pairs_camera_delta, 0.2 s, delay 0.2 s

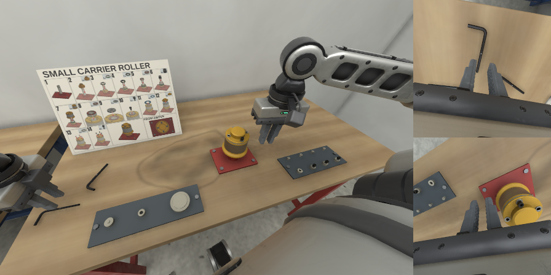R 173 4 400, 0 72 70, -100 5 -5, 14. L -405 165 364, 0 72 70, -20 -69 70, 22. Base. Camera 421, 0 -71 -70

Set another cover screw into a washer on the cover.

R: position x=+112 y=+34 z=+19 rotation rx=+0.1 ry=+14.1 rz=+13.6 grip=+2 | L: position x=+0 y=+0 z=+0 | base forward=+0 left=+0 turn_left=+0.0
